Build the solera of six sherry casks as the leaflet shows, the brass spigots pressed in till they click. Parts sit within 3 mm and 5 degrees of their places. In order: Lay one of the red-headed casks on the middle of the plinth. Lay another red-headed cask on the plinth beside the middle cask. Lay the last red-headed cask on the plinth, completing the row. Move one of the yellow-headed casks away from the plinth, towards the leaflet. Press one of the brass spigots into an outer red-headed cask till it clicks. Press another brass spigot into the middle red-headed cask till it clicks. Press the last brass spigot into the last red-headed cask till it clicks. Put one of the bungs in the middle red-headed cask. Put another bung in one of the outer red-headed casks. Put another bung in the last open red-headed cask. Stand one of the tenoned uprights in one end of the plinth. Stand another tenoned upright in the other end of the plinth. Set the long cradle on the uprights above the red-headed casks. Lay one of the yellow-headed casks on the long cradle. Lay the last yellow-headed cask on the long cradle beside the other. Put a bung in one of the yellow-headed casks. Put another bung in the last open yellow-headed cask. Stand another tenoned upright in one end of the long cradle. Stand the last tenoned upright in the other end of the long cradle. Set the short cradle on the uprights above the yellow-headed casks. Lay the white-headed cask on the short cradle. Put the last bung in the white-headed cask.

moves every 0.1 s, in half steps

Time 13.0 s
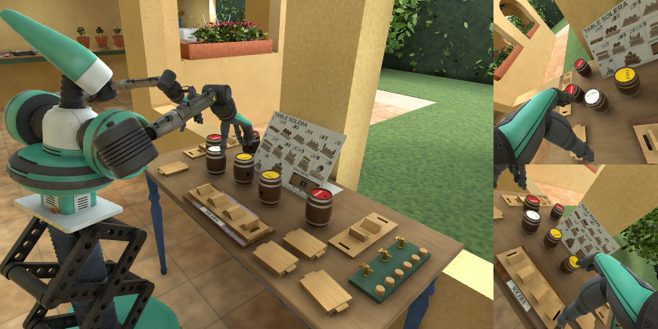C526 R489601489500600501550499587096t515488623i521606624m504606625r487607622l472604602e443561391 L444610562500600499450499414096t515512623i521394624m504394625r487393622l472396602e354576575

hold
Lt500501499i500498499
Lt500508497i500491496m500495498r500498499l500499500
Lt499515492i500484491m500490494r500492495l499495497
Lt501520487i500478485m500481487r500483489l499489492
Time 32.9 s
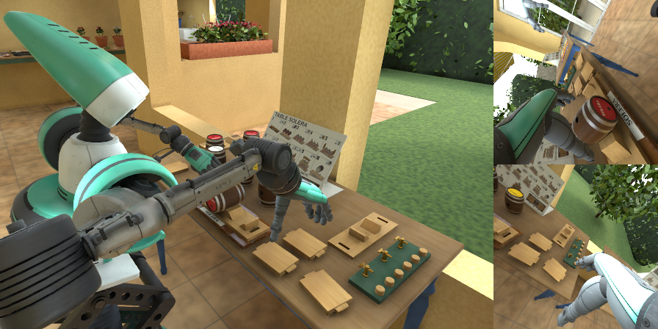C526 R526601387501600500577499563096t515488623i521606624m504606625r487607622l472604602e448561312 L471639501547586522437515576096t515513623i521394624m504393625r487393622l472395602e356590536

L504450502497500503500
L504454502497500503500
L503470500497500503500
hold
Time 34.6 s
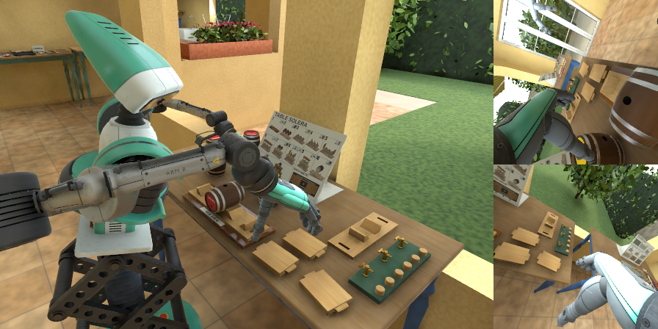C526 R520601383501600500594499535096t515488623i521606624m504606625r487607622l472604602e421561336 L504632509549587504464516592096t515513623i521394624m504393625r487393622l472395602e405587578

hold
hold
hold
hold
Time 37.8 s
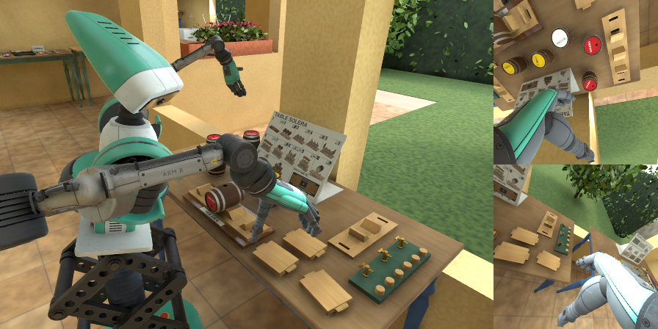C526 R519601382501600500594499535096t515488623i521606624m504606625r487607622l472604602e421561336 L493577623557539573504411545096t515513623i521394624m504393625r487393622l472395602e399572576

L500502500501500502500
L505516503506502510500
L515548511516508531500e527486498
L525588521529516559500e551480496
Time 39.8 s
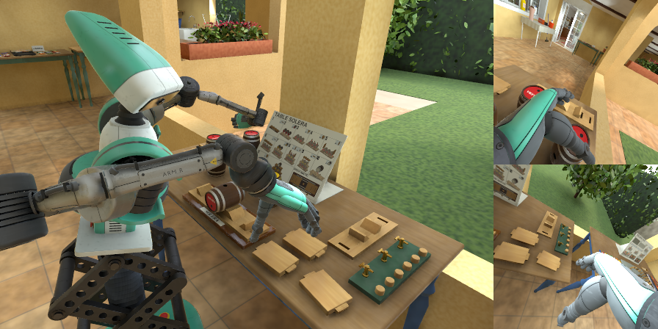C526 R519601382501600500594499535096t515488623i521606624m504606625r487607622l472604602e421561336 L503627630524549584596499472096t515518620i521389621m504388622r487388619l472393600e439577568

L508536501497500503500l500497498
L504530499l499498499
L500518500t500500499
L498508501l500499499
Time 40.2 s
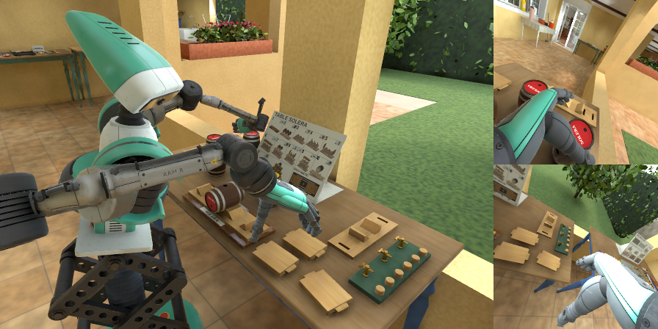C526 R519601382501600500594499535096t515488623i521606624m504606625r487607622l472604602e421561336 L504633630524549583596500472096t515518620i521388621m504388622r487388619l472391599e442580567

L500502500
Ll500499499
hold
hold
L500504500
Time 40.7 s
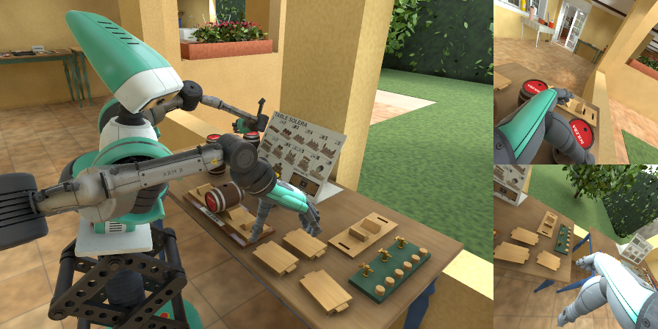C526 R519601382501600500594499535096t515488623i521606624m504606625r487607622l472604602e421561336 L504633630524549583596500472096t515518620i521388621m504388622r487388619l473392600e442580567

L501510502
L505518503502500499500
L507526505
L508534506502502499500
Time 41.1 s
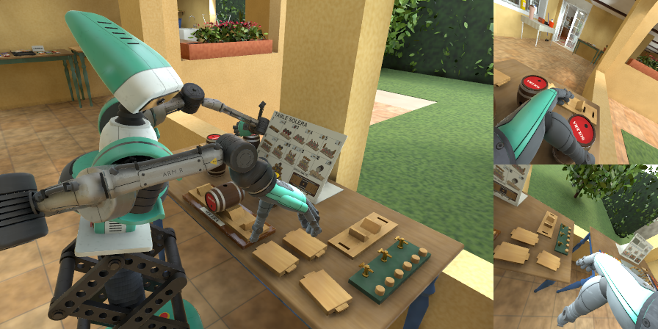C526 R519601382501600500594499535096t515488623i521606624m504606625r487607622l472604602e421561336 L505638631524549584596499472096t515518620i521388621m504388622r487388619l473392600e444582566

L506542508
L505550509
L503554510
L505554512
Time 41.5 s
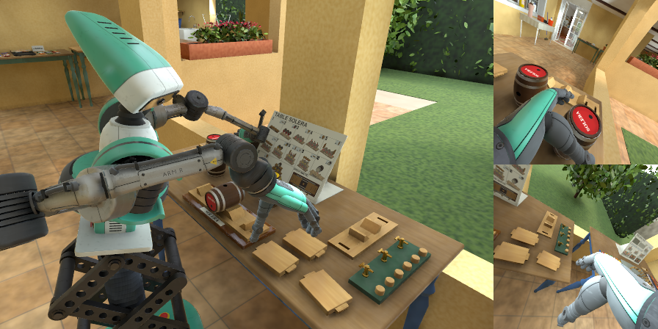C526 R519601382501600500594499535096t515488623i521606624m504606625r487607622l472604602e421561336 L506648633525548584596499472096t515518620i521388621m504388622r487388619l472392600e447589563

L505552512
L503550510
L502546509
L504534507
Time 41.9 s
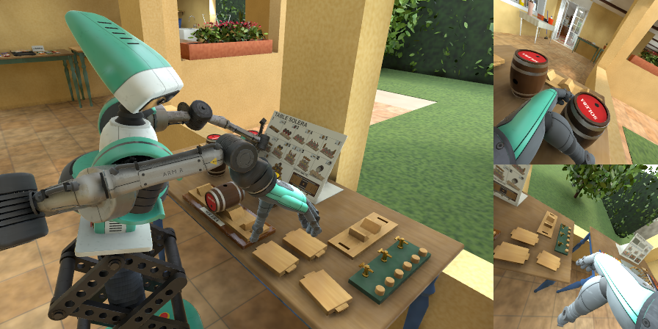C526 R519601382501600500594499535096t515488623i521606624m504606625r487607622l472604602e421561336 L507658635525548584596499472096t515518620i521388621m504388622r487388619l472392600e451598559

L501524507
L501514504
L500506503
L501502502
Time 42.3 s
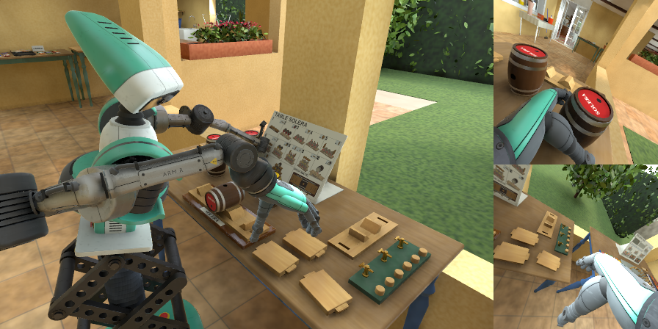C526 R519601382501600500594499535096t515488623i521606624m504606625r487607622l472604602e421561336 L507661636525548584596499472096t515518620i521388621m504388622r487388619l472392600e453602557

hold
hold
Lt500498501i500504502m500502501r500503502l500505504
Lt500493504i500509504m500508503r500508503l500510506
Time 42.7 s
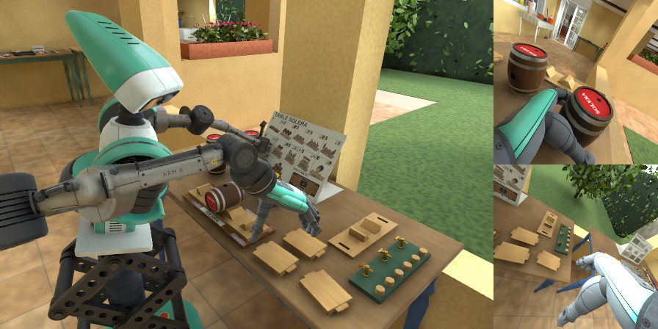C526 R519601382501600500594499535096t515488623i521606624m504606625r487607622l472604602e421561336 L507661636525549584596499472096t515517620i521390622m504389622r487389620l472394601e453602557

Lt500490505i500512504m500511503r500512503l500511506
Lt500489504i500511503m500510503r500512501
Lt500489502i500497499m500509501r500511500l500506503
Lt500499500m500512500r500512500l500506503
